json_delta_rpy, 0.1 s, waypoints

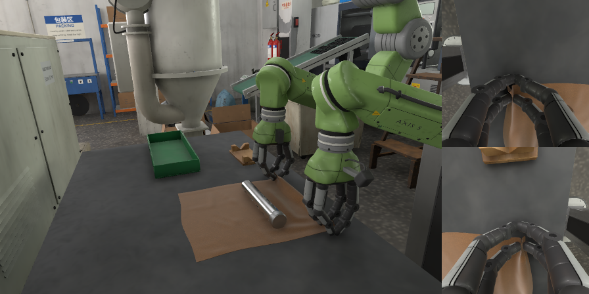R 379 -182 16, 4 -4 -100, -100 0 -4, 0, tips 18 -2 148, 18 8 148, -18 19 146, -18 3 145. L 368 70 18, 4 3 -100, 100 0 4, 0, tips 18 4 148, 18 -7 149, -18 -11 149, -18 2 148. Base. Camera 675 510 358, -22 -92 -33, -97 25 -5

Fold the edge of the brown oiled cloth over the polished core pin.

{"right": {"position": {"x": 3.4, "y": -0.4, "z": 6.7}, "rotation": {"roll": 0.0, "pitch": 0.3, "yaw": 0.0}, "thumb": {"thumb_x": 0.0, "thumb_y": 11.8, "thumb_z": -5.7}, "index": {"index_x": 0.0, "index_y": -17.2, "index_z": -8.4}, "middle": {"middle_x": 0.0, "middle_y": -11.8, "middle_z": -3.8}, "ring": {"ring_x": 0.0, "ring_y": 9.8, "ring_z": -5.5}}, "left": {"position": {"x": 2.1, "y": 0.2, "z": 4.7}, "rotation": {"roll": 0.0, "pitch": 0.3, "yaw": 0.1}, "thumb": {"thumb_x": 0.0, "thumb_y": -13.2, "thumb_z": -6.5}, "index": {"index_x": 0.0, "index_y": 19.6, "index_z": -9.7}, "middle": {"middle_x": 0.0, "middle_y": 21.1, "middle_z": -9.1}, "ring": {"ring_x": 0.0, "ring_y": -16.7, "ring_z": -8.3}}, "base": {"forward": 0.2, "left": 0.6, "turn_left": 0.0}}
